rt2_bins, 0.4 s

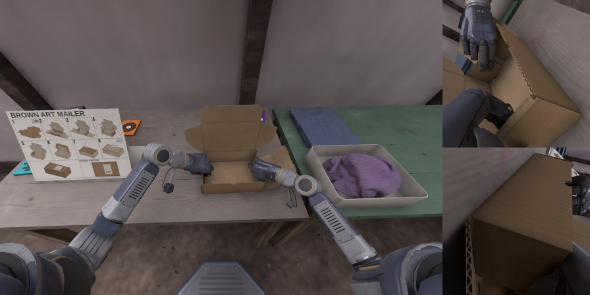R 527 -155 49, 89 6 -46, -7 100 -1, 0, tips 14 40 124, 23 54 125, 5 52 125, -10 43 56, -22 42 51. L 481 78 45, 31 -3 -95, -5 100 -4, 4, tips 14 -36 123, 23 -56 124, 6 -56 122, -10 -43 56, -22 -41 51. Base. Head 0 48. Camera 110 1 622, 67 0 -74, 0 -100 0

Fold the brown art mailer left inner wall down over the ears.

0 127 128 131 128 146 127 223 128 119 129 128 136 128 127 137 128 128 128 130 128 127 129 128 128 122 127 128 128 255 127 135 131 128 125 129 128 125 129 128 128 128 128 128 128 128 128 128 128 128
